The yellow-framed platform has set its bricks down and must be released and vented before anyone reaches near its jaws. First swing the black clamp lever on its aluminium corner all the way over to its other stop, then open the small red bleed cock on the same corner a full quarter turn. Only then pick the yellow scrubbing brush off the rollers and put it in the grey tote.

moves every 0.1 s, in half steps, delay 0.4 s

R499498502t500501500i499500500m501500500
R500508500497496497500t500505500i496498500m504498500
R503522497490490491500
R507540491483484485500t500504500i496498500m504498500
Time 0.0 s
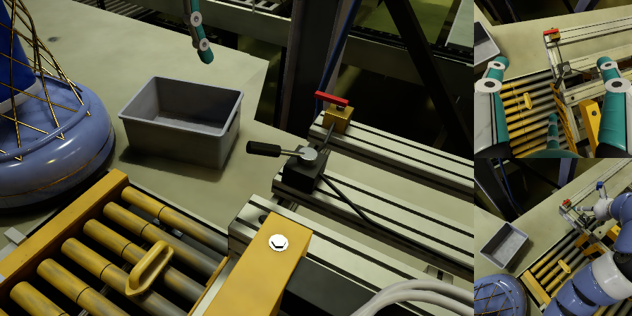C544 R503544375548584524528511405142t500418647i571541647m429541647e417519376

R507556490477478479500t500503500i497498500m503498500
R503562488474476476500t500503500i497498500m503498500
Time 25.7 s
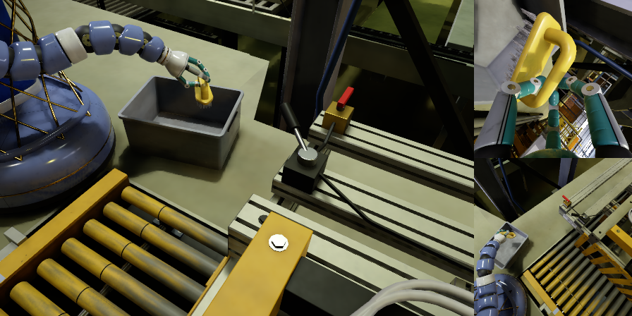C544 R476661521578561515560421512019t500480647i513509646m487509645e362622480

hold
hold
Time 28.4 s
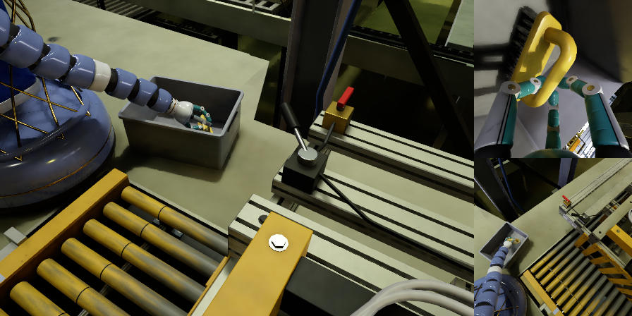C544 R476712524578561516560421511019t500479647i513508645m486509645e376629485

hold
hold
hold
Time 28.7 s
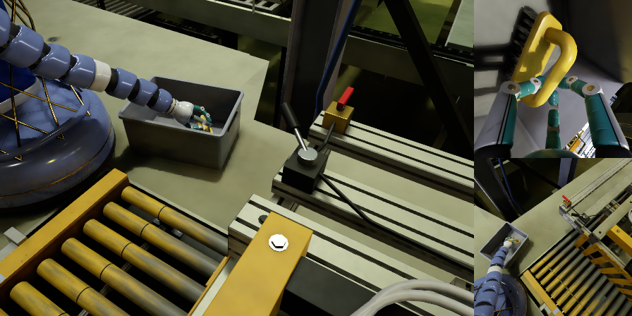C544 R476712524577561515560421511019t500480647i513508645m486509645e376629485

hold
Re503492505
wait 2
Re507486512
R501498502i500496500m501496499
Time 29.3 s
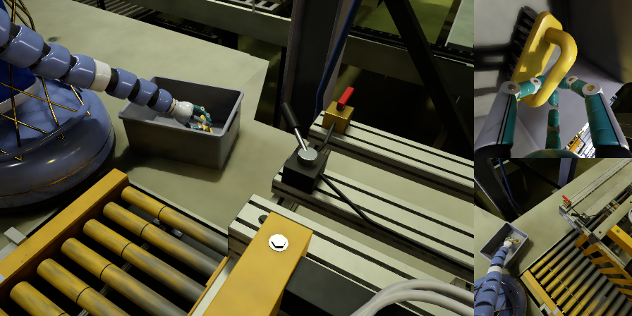C544 R476712524577561515560421511019t500480647i513508645m486509645e376629485

Rt500503499i500498500m500498500
Rt500499500i501500500m499500500
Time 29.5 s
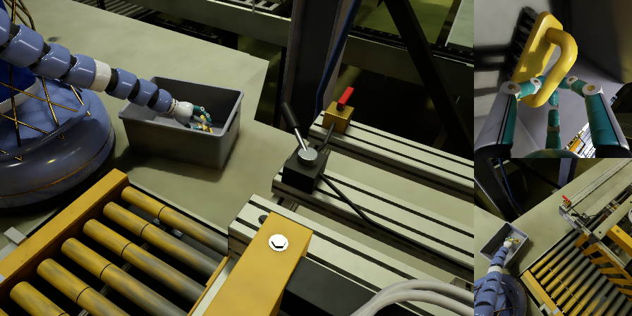C544 R476712524577561516560421512019t500480647i513509645m486509645e376629485

R499498502t500497500i502501500m498501500
Rt500496500i504502500m496502500
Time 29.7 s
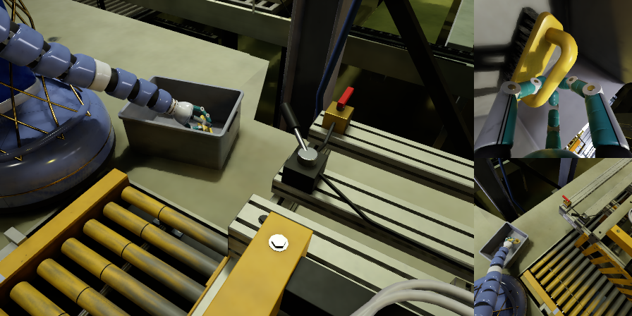C544 R476712523577561516560421512019t500480647i513509645m487509645e377629485

Rt500488499i513507500m487507500
Rt500486499i515507501m485507501
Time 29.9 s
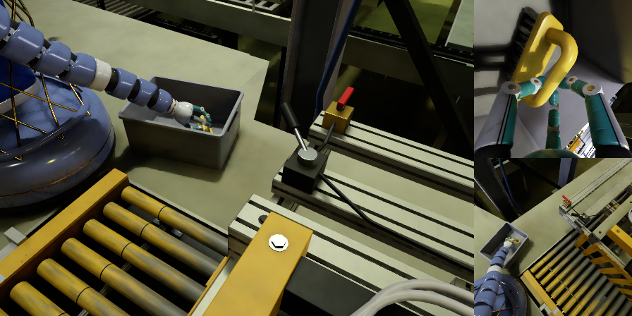C544 R476712523578561515560421512019t500480647i513509646m487510645e377628486

Rt500490500
Rt500496500i507503501m493503501
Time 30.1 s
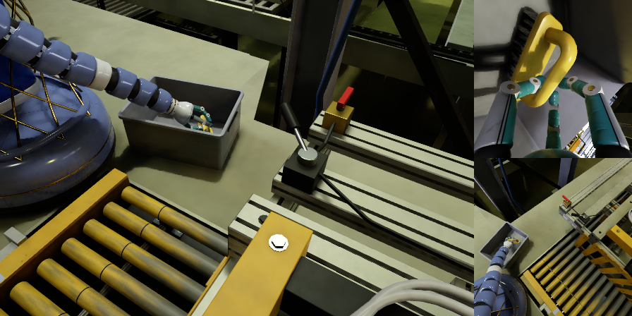C544 R476712523577561515560421511021t500478647i514510645m486510645e377628486

hold
hold
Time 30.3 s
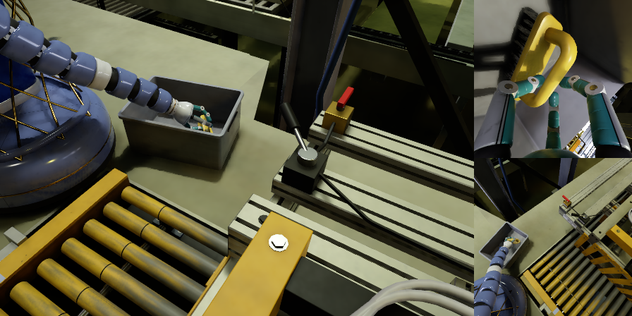C544 R476712524577561515560421512030t500474647i518512645m482512645e377627486

hold
R498498499
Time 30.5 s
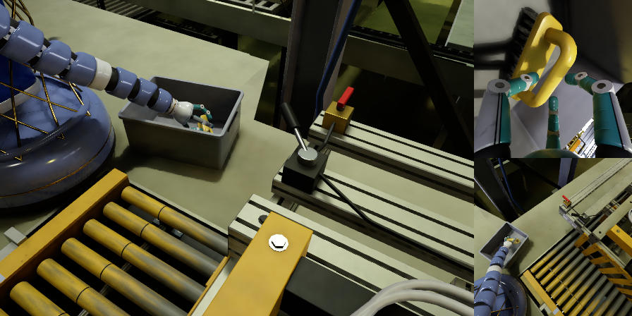C544 R476712524577561515560421512050t500465647i527516646m472517646e377627486

R496498499
R494496500e495494503
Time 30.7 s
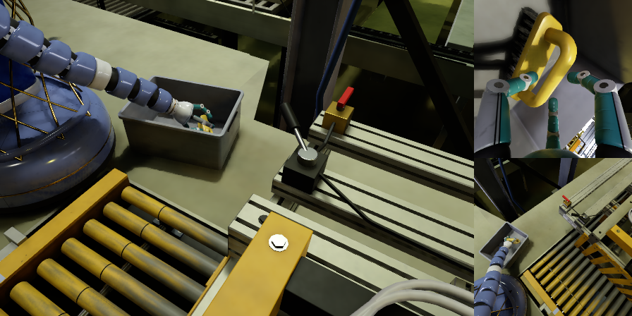C544 R476712524577561515560421512055t500464647i530518647m470518647e377627486

R490490497e487496488
R485482496
R478476496
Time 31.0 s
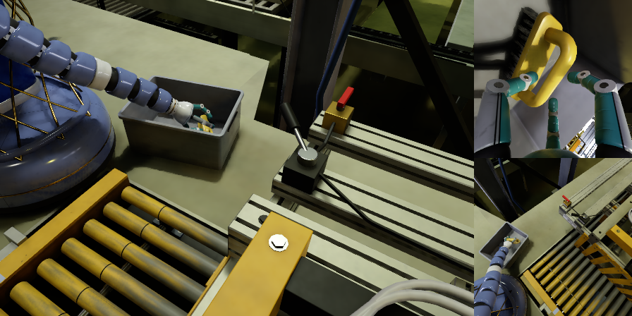C544 R476712524577561515560421512055t500464647i530518647m470518647e377628486

R474472497
R471462498
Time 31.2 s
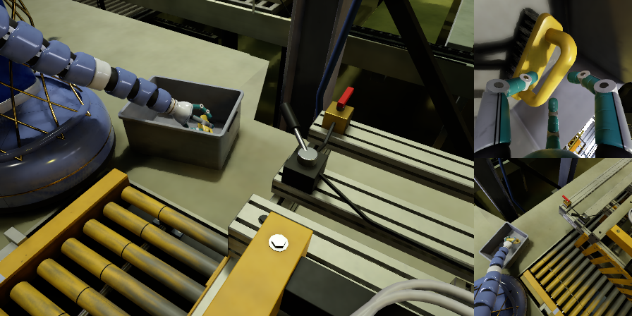C544 R476712523577561515560421512055t500464647i530518647m470518647e377627486

R469452493
R468438495
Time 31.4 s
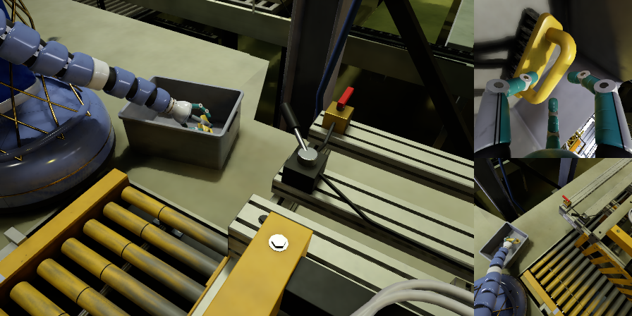C544 R474711523577562515560421512055t500464647i530518647m470518647e376627484

R471422498
R480400498
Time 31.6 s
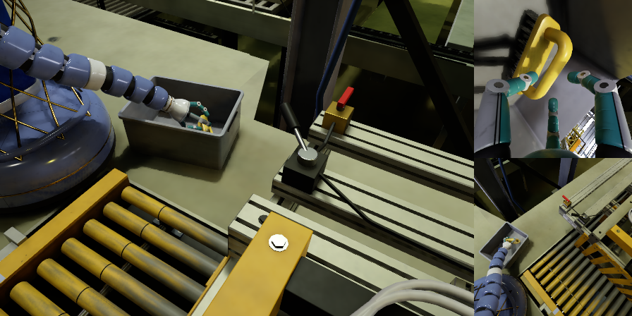C544 R473709523577562515561421512055t500464647i530518647m470518647e374628481

R490380499
R496368499e513458446
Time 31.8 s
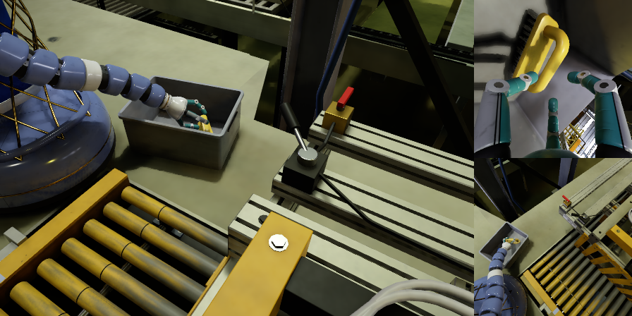C544 R470705522577562515561421512055t500464647i530518647m470518647e372629476

R500362500e522450452
R499362502e524446459
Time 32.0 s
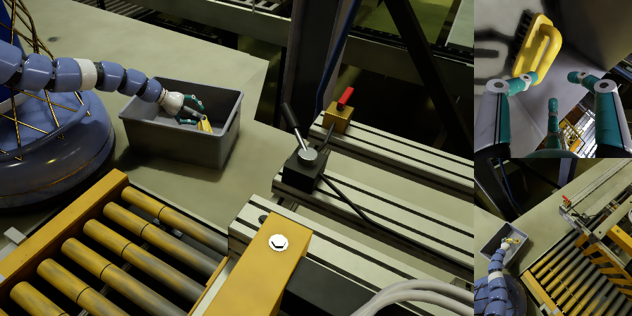C544 R468699522577562515561421512055t500464647i530518647m470518647e370629470

R499366502e524446465
R501378502
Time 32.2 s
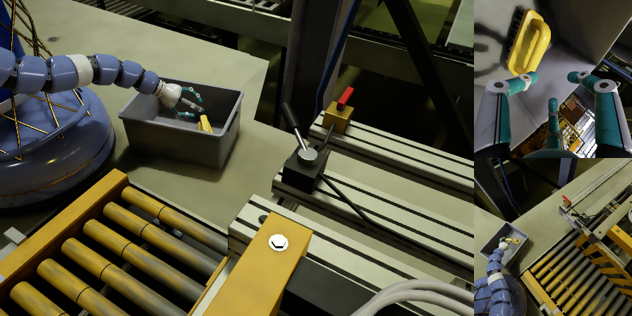C544 R467690522577562515561422512055t500464647i530518647m470518647e370627465

R502402501
R501434502
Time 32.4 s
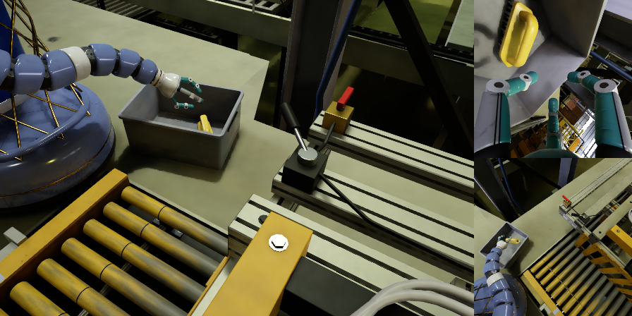C544 R467679522577562516561421512055t500464647i530518647m470518647e371623461

hold
hold
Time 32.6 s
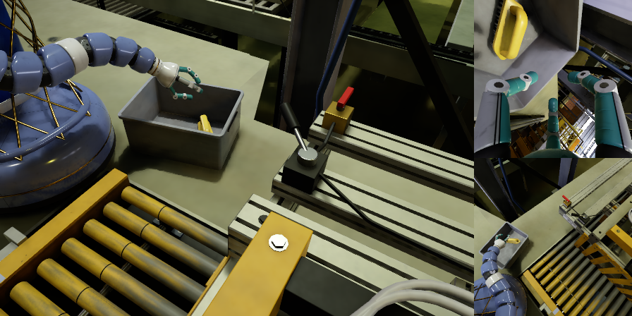C544 R467669522577562516561421512055t500464647i530518647m470518647e373619458

R502494501
hold
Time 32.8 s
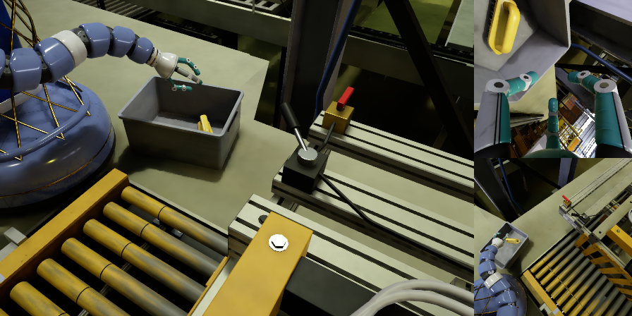C544 R467661522577562516561421512055t500464647i530518647m470518647e375615457

hold
hold
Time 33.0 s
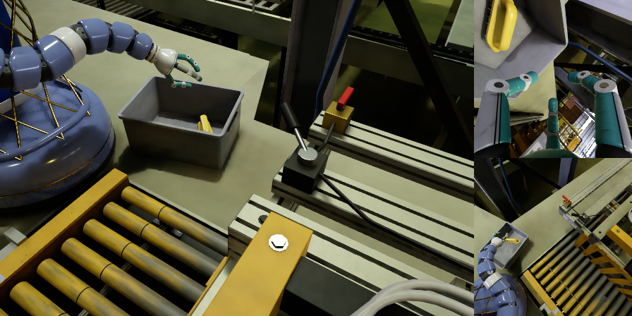C544 R467659522577562515561421512055t500464647i530518647m470518647e375614456

hold
R501498502
hold
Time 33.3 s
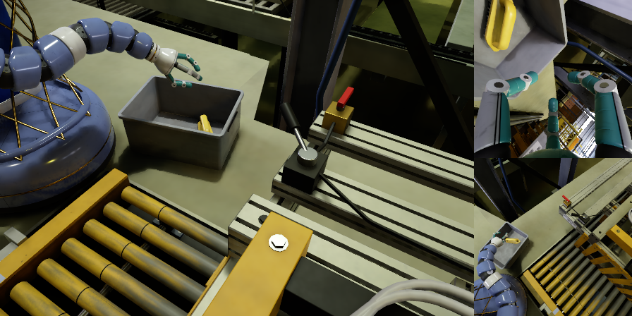C544 R467659522577561515560421512055t500464647i530518647m470518647e375614456

hold
hold
R500498500
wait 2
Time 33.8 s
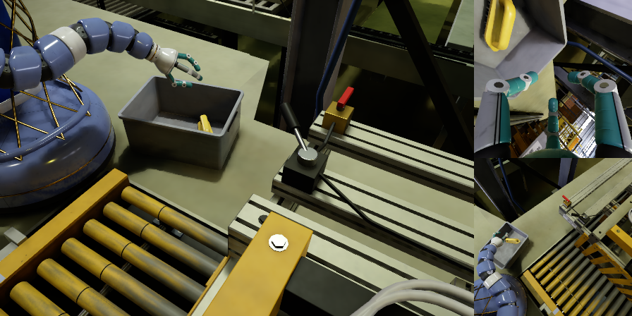C544 R467658522577561515560421512055t500464647i530518647m470518647e375614456

hold
hold
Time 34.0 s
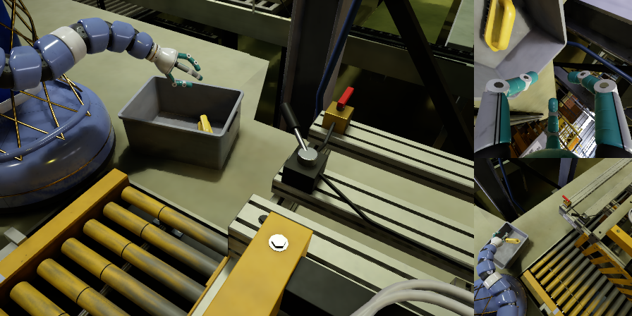C544 R467658522577561515560421512055t500464647i530518647m470518647e375614456

hold
hold
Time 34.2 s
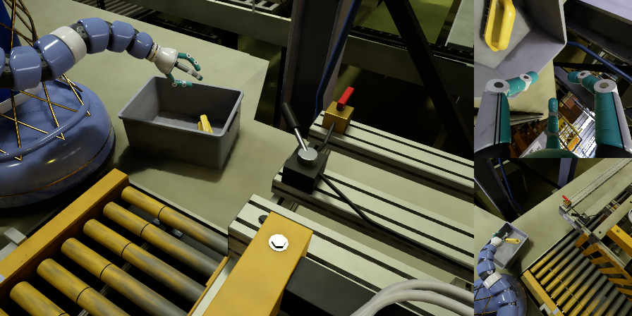C544 R467658522577561515560421512055t500464647i530518647m470518647e375614456

hold
hold
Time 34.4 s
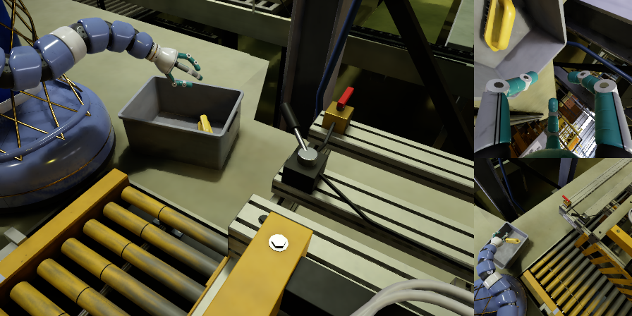C544 R467658522577561515560421512055t500464647i530518647m470518647e375613456

hold
